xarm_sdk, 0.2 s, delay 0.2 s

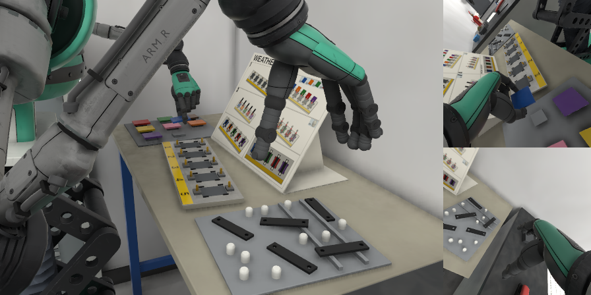R 320 -434 265, 0 0 -100, 100 0 0, 96, tips 15 -12 123, 21 106 124, 4 106 125, -13 107 122, -28 104 102. L 426 323 79, 4 0 -100, 7 100 0, 25, tips 15 -18 124, 15 -72 125, 6 -44 63, -10 -41 57, -22 -40 51. Base. Camera 65 -768 413, 39 85 -35, 91 -41 0
right.set_servo_cartesian([320.4, -433.5, 265.2, -180.0, 0.0, 90.0])
right.set_gripper_position(850)
right.move_thumb(14.9, -12.0, 123.1)
right.move_index(21.1, 105.6, 124.2)
right.move_middle(3.9, 106.3, 125.3)
right.move_ring(-12.5, 106.7, 121.6)
right.move_little(-28.2, 104.4, 102.2)
left.set_servo_cartesian([426.3, 322.9, 79.3, 179.8, 2.1, 176.1])
left.set_gripper_position(219)
left.move_thumb(15.4, -18.1, 124.3)
left.move_index(15.4, -71.8, 125.0)
left.move_middle(6.3, -43.8, 63.3)
left.move_ring(-9.6, -41.1, 56.9)
left.move_little(-21.5, -40.4, 51.5)
base.move(0.0, 0.0, 0.0)

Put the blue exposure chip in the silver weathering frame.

right.set_servo_cartesian([320.8, -433.6, 265.1, -180.0, 0.0, 90.0])
left.set_servo_cartesian([426.3, 258.4, 65.0, 180.2, 3.4, 173.0])
left.set_gripper_position(85)
left.move_thumb(16.3, -33.6, 121.2)
left.move_index(17.0, -57.8, 122.0)
left.move_middle(6.3, -44.8, 62.7)
left.move_ring(-10.3, -43.7, 55.3)
left.move_little(-21.8, -42.1, 51.0)
